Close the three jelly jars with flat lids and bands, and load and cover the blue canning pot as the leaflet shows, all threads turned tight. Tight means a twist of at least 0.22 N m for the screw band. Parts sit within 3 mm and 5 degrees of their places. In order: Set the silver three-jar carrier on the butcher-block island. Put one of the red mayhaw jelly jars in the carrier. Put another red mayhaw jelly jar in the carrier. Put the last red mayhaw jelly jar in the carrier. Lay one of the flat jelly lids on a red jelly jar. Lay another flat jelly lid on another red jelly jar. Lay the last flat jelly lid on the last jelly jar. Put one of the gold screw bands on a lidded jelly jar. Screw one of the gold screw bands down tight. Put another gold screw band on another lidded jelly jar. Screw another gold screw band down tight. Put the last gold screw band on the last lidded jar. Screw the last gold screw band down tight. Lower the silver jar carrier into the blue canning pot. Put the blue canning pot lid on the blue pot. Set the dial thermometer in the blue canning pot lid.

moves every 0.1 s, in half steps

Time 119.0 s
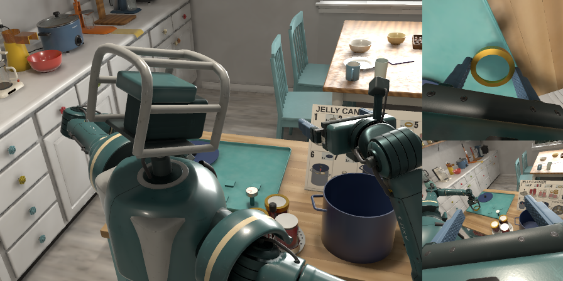C530 R547605444481524595598499520110e574660365 L453735578500600500415500448073e388653551

L572456440498468500500
Re502500500 L573460438500468500500e542492525
L573464438500468500500e549488527
L575464439500466500500e560486527
L573468438498466500500e565486529
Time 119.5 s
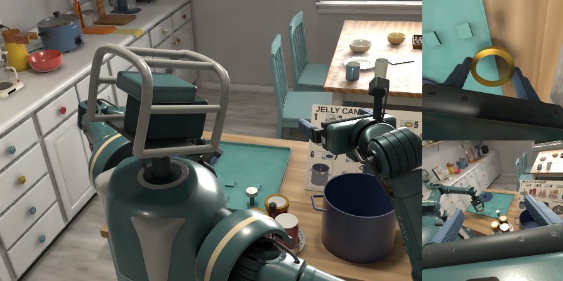C530 R547605444481524595598499520110e574660365 L473724562499600500434500425073e400651558

L575468439500468500500
L575470437500468500500
L578472435500468498500
L578474435498468498500
L575474437498468500500e592480510
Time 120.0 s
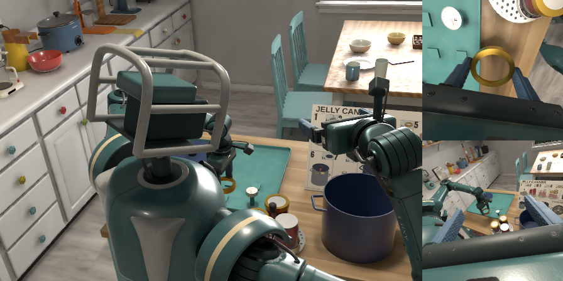C530 R547605444481524595598499520110e574660365 L494715544499600500459500409073e423647565

L575476437500466500500e595480504
L577478437500466498500e597480497
L578480435500468498500
L577482437500468500500
L578484435498468500500
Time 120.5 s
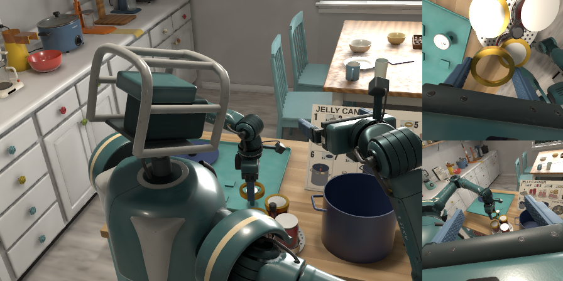C530 R547605444481524595598499520110e574660365 L514710527499600501489500401073e450643563

L578488435498468498500
L575494437500468498500
L572502440500470498500e585496459
L555514455500476500500e563502467
L535522471500482500500e540510478
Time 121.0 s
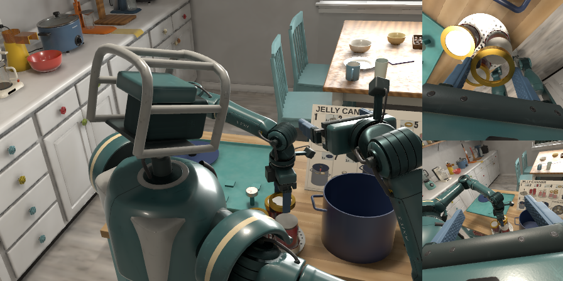C530 R547605444481524595598499520110e574660365 L533709512499600500517501401073e473642553

L517518487e519510490
Le505502497
L500500500500500498500
hold
L500500500
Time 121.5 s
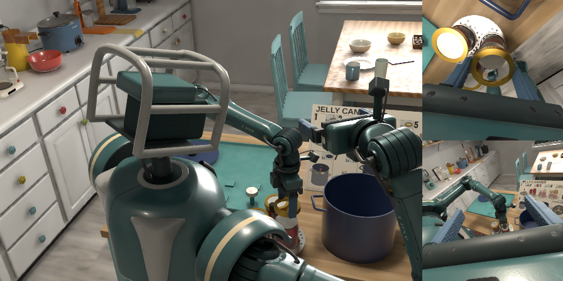C530 R547605444481524595598499520110e574660365 L536712510499600501521501402073e475643552

L500504500
L500516502
L498530502
L498536502498500502500
L498536502
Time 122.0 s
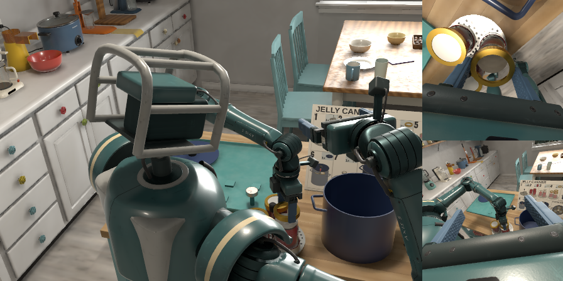C530 R547605444481524595598499520110e574660365 L535717510499600500521500402073e476646552

L500534502
L500532500
L500528500
L500522500
L500512500
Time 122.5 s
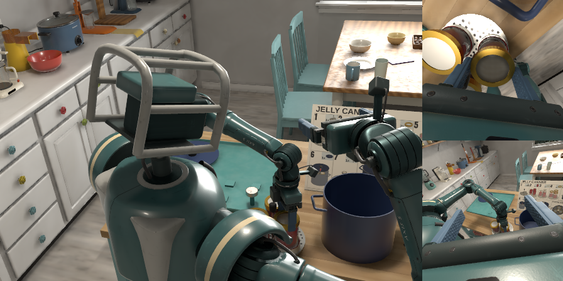C530 R547605444481524595598499520110e574660365 L535724510499600500521500402073e476650552

hold
hold
L498512500500546500500
L498512500500592500500
L498512500500610500500
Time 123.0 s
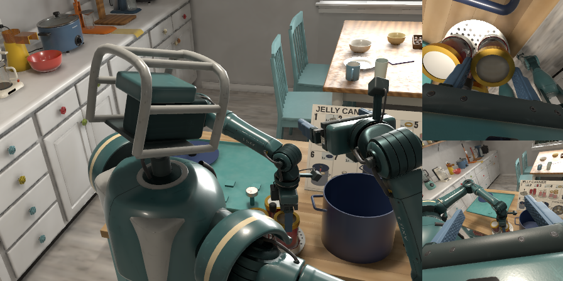C530 R547605444481524595598499520110e574660365 L535724510499600500489500401073e476650552

L498512500500612500500
L498512500500612500500e498500502
L498512500500614500500
L498512500500614500500
L498512500500612500500
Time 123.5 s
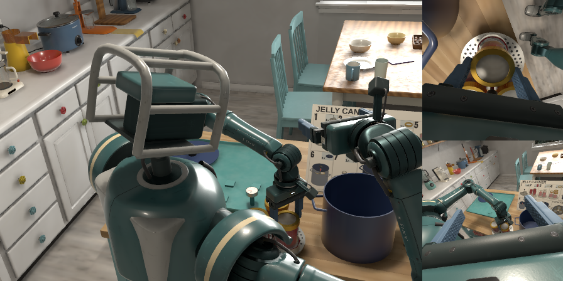C530 R547605444481524595598499520110e574660365 L535724510500600500408500460073e476650552

L498512500500612500500
L498512500500606500500
L498506500500566500500
L498500500500524502510
L498500502500506502508
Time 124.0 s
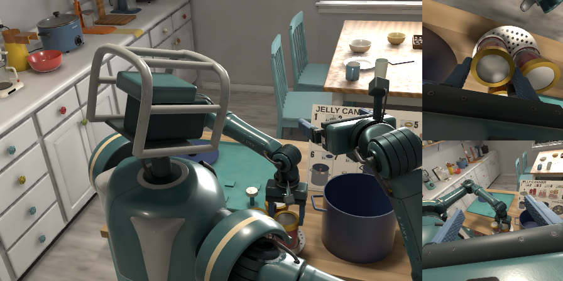C530 R547605444481524595598499520110e574660365 L535725510499600500404499529075e476650552

hold
L500500500
L500500498500492498500
L500500500500454500500
L500498502500412500500e500492500
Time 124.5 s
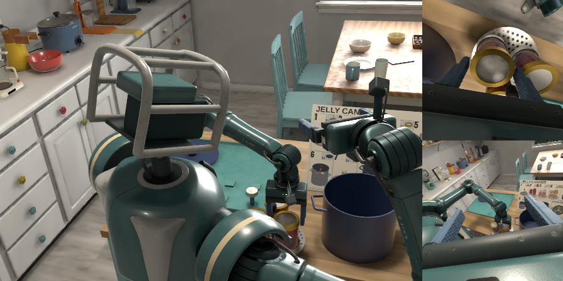C530 R547605444481524595598499520110e574660365 L535725510499600500401499516081e476651552

L502500500500392500500
L500500498500390500500
L500500500500390500500
L500500500500388500500
L500500500500388500500e500498500
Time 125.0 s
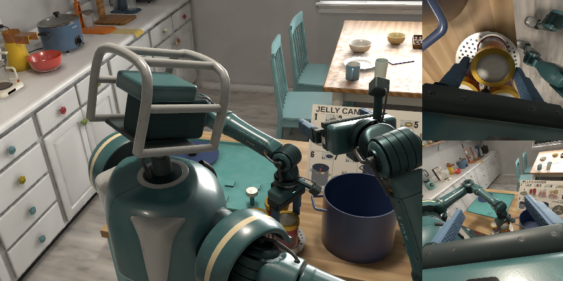C530 R547605444481524595598499520110e574660365 L535725510499600499435499424081e476650552

L500500500500388500500
L500500500500388500500
L500500500500398500500
L500500500500436500500
L500500500500476500500e500492500
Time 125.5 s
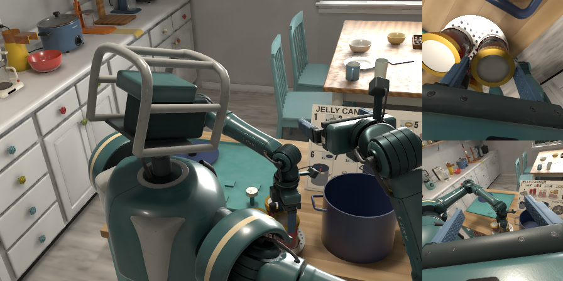C530 R547605444481524595598499520110e574660365 L535724510499600499519499402081e476650552

hold
L500500500500500500480
hold
hold
hold
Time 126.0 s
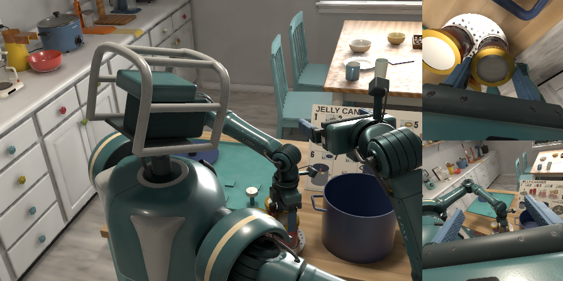C530 R547605444481524595598499520110e574660365 L535724510499600499522499402073e476649552

hold
L500506500
L500510500500508500500
L500510500500548500500
L500512500500588500500
L500512500500608500500
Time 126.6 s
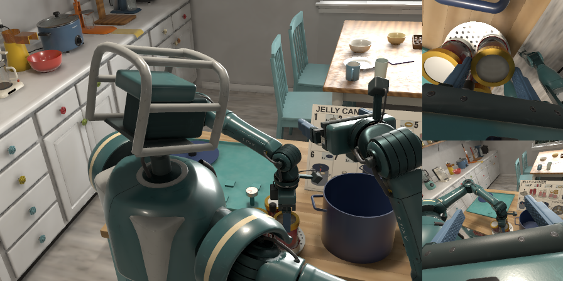C530 R547605444481524595598499520110e574660365 L535725510499600499478499402073e476650552

L500512500500614500500
L500512500500612500500
L500512500500612500500
L500512500500614500500
L500512500500612500500
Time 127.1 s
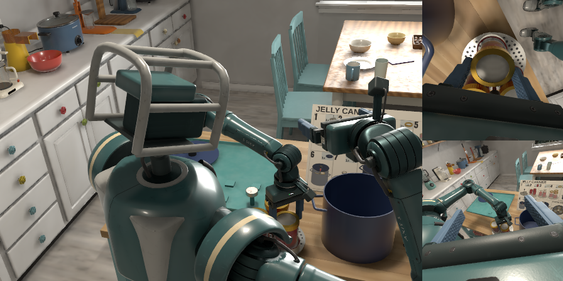C530 R547605444481524595598499520110e574660365 L535725510499600500405499470073e476650552

L500512500500612500500
L500510500500606500500e500498498
L500506500500568500500
L500502500500524500510
L500500500500504500508
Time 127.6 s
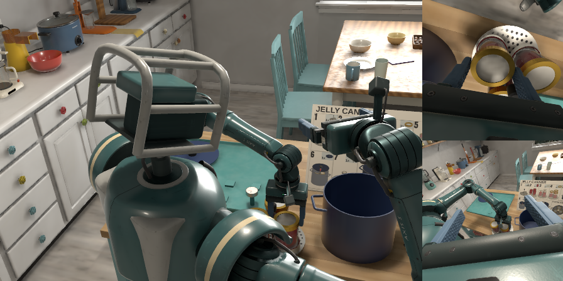C530 R547605444481524595598499520110e574660365 L535725510499600500404499529080e477650552

hold
hold
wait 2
L500484500
L498470498500494500500
L500476500500454500500
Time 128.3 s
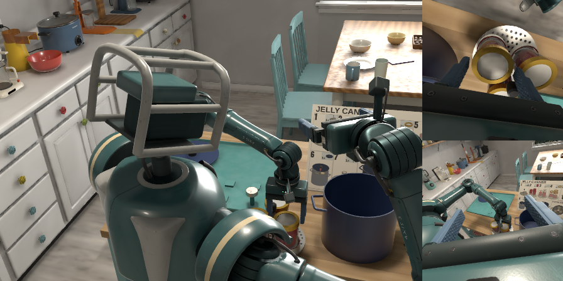C530 R547605444481524595598499520110e574660365 L535722510499600500404499528081e476648552

L500492500500412500467
L500500500500394500500
L500500500500388500500e500496500
L500500500500388500500
L500500500500390500500
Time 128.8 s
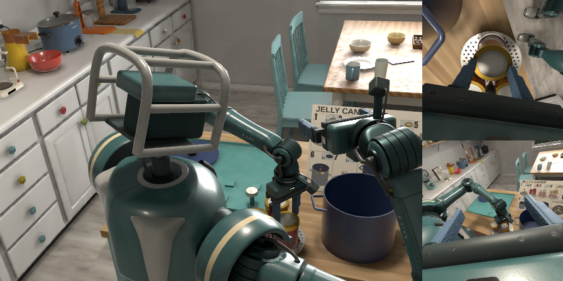C530 R547605444481524595598499520110e574660365 L535721510499600499421499439052e476647552

L500502500500390500500e500492498
L500500500500388500500
L500498500502388500500
L500498500500390500500
L500502500500390500500
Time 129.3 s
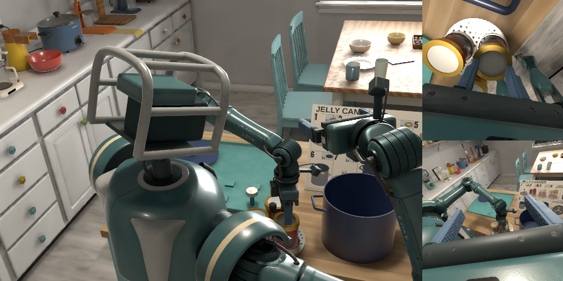C530 R547605444481524595598499520110e575660365 L535721510499600500513500401048e476646552

L500502500500388500500
L500500500500390500500
L500500500500388500500
L500500500500390500500
L500500500500390500500e502492498
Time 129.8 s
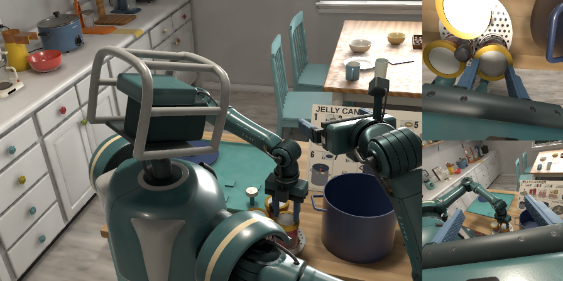C530 R547605444481524595598499520110e575660365 L535721510499600500592500461048e476646552

L500500500500388500500
L500502500500396500500
L498512500500436502500
L500518500500476500500
L500514500500496500500
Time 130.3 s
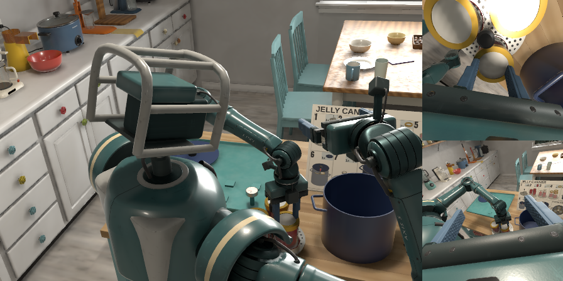C530 R547605444481524595598499520110e574660365 L535722510499600500595501531048e477645552

hold
hold
L500512500
L500522500
L500534500500508500500
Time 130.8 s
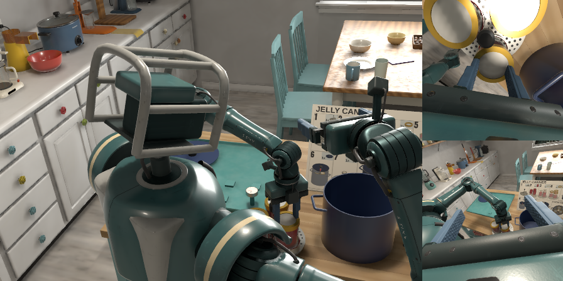C530 R546605444481524595598499520110e574660365 L535722510499600500595501531048e477645551

L498538500500540500500
L498542500500576500500
L498542500500594502500
L498542500500598502500
L498542500498598500500
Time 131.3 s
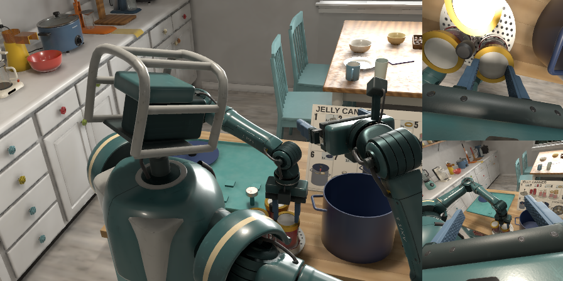C530 R546605444481524595598499520110e574660365 L535722510499600500592501461048e477646551

L498542500498600500500
L498542500500600502500
L498542500500598502500
L498542500498598502500
L498542498498598502500
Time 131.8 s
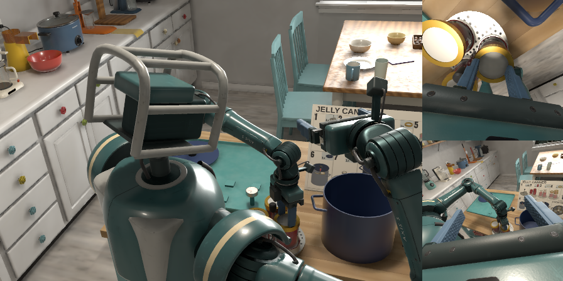C530 R546605444481524595598499520110e574660365 L535723510500600500527500404048e476647552

L498542498500598502500
L497542497500598502500
L496544499500598502500
L496542499500600502500
L496542499500598502500
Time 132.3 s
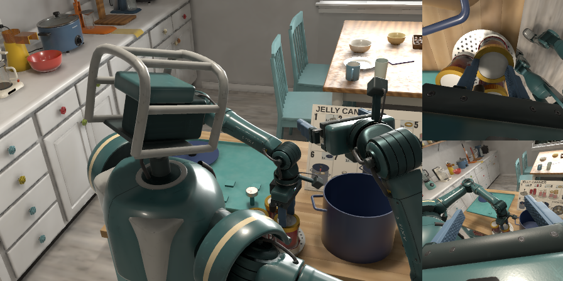C530 R546605444481524595598499520110e574660365 L535723510500600500441500419048e476648552

L496544499500598502500
L496544499502598502500
L496542499502598502500
L496542499500598502500
L494544499500598502500
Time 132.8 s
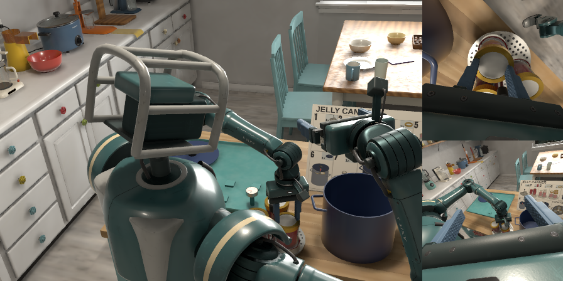C530 R546605444481524595598499520110e574660365 L536723510500600500400500495048e477649552

L496544499500588502500
L500542502500570502500
L502544502500550502500
L503544503500542500500
L502544502500538502500
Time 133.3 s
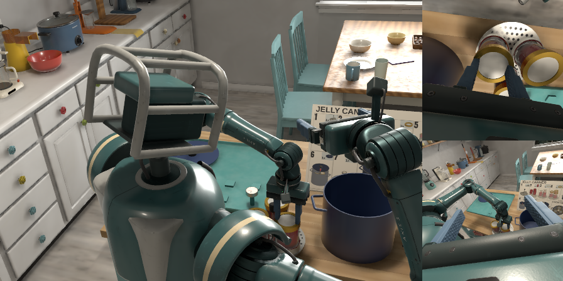C530 R546605444481524595598499520110e574660365 L536723510500600500411500546048e477649551

L502544502498528502500
L502544502498518502500
L502544502500514500500
L502544502500516500500
L502544502500516500500
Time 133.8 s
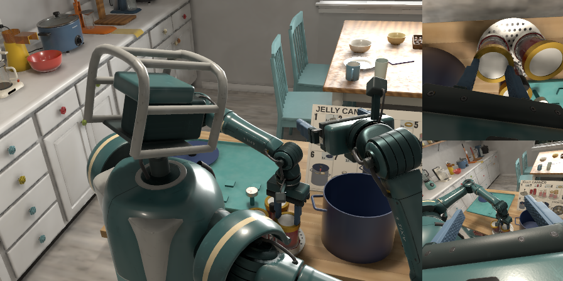C530 R546605444481524595598499520110e574660365 L536723510500600500418500558048e477649551

L502544502498514502500
L502544502498512502500
L502544502500510500500
L502544502500510500500
hold
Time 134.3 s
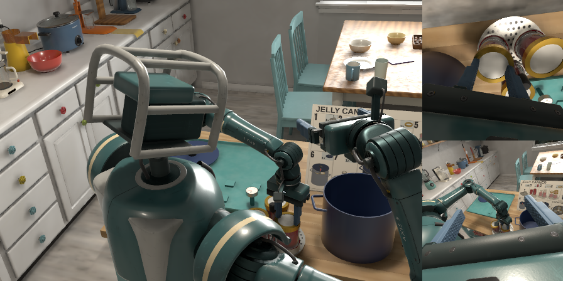C530 R546605444481524595598499520110e574660365 L536723510499600500422500563048e477649552

L502544502500510502500
hold
hold
hold
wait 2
L501544504498504500500
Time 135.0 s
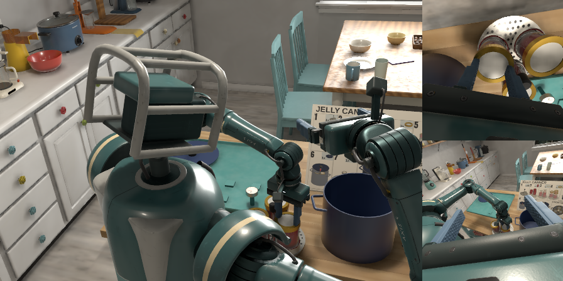C530 R546605444481524595598499520110e574660365 L536723510499600500424499565048e477649551

hold
L502544502
L503502503500500500500
L502500502500502502500
L498494500
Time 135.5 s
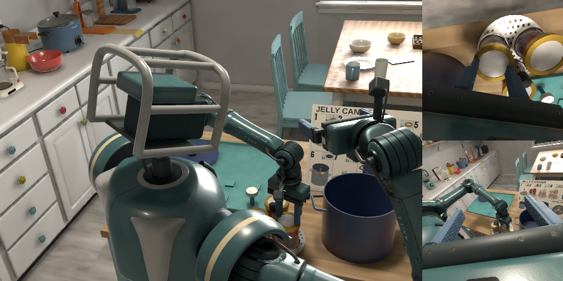C530 R547605445481524595598500520110e574660365 L537723511498600500424499565048e477649552

L491470496498496500500
L493446496496486501500
L497436497493476505500
L498438498493470505494
L500438498491466504500
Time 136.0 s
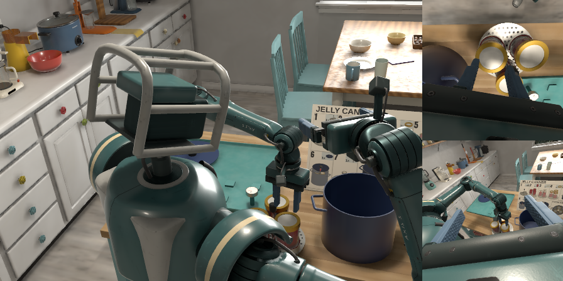C530 R547605444481524595598499520110e574660365 L535710510497600495415500552048e474643553

L498440498490466506500
L500438498490464506500
L500438498491466504500
L498440498489466502500
L498438498489466502500e481468504
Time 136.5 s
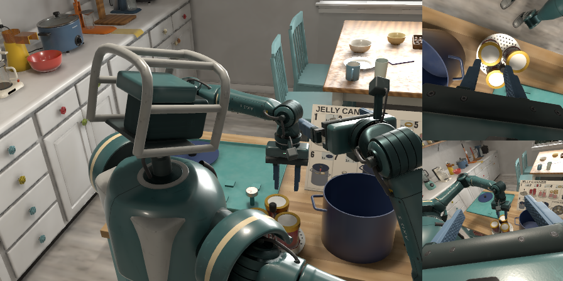C530 R547605444481524595598499520110e574660365 L535693509496599485402500521042e471637554

L496440501489466502500e478472505
L492442507490466500500e471478510
L482452518490466500500
L469466528490466500500
L464488535488466499500
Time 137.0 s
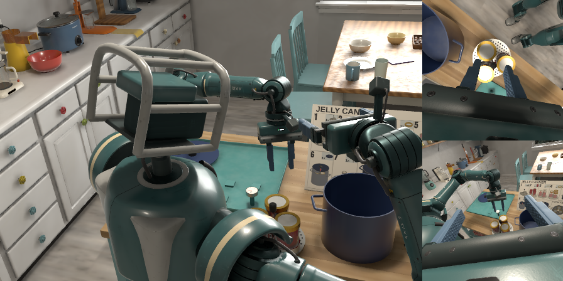C530 R547605444481524595598499520110e574660365 L531679513503597476401500489042e461632557

L463510537488466499500
L466528535490466498500
L468540532490466498500
L476548523491466496500
L484554517491466496500
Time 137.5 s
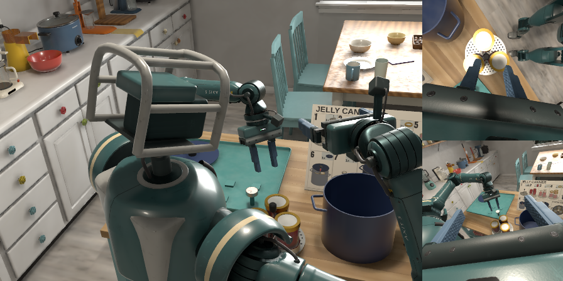C530 R547605444481524595598499520110e574660365 L522686521514594469409500458042e444638563

L494558509491466496500
L502560502491466494500e470524506
L504562501493464492500e472520504
L504560501493466492500
L504558501493468494500
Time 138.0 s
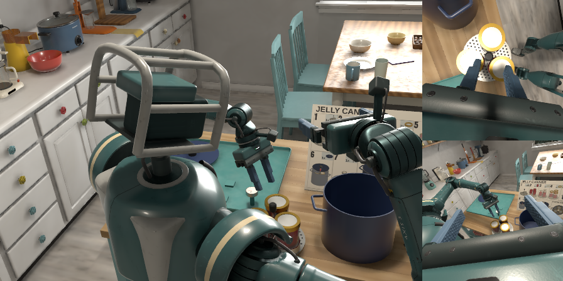C530 R547605444481524595598499520110e574660365 L522702522530590469428500431042e436645565

L505552503493470494500
L504532501497482495500
hold
hold
L500500500500500500500
L500502500
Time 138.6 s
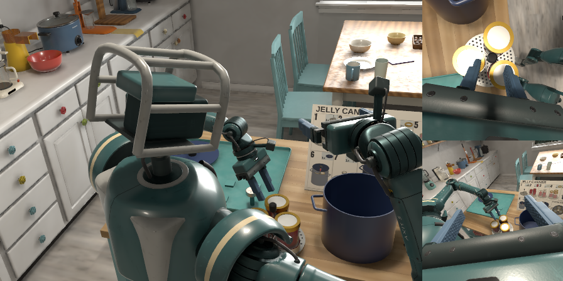C530 R547605444481524595598499520110e574660365 L523709522537588471438500421042e434649565

L507516495
L514534491
L517542489
L517540487
L512534490
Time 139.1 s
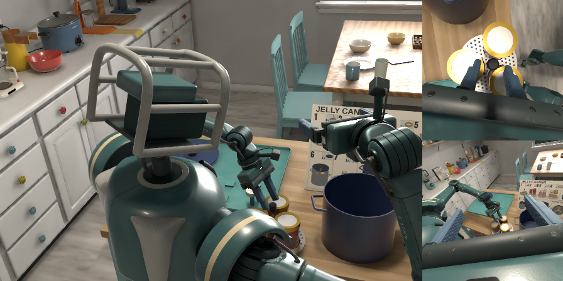C530 R547605444481524595598499520110e574660365 L526717520536588471438499421042e439652565

L510524492
L505512497
L502504498
hold
L500500500498500500467
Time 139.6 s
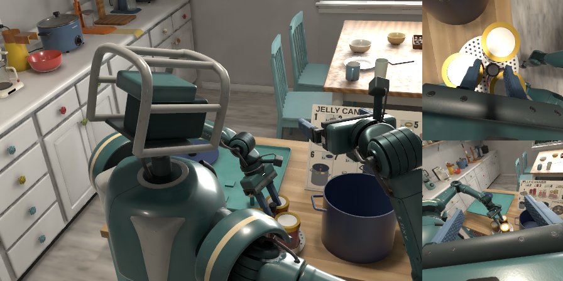C530 R547605444481524595598499520110e574660365 L527721519537588471438500421042e441654565

hold
hold
hold
hold
hold
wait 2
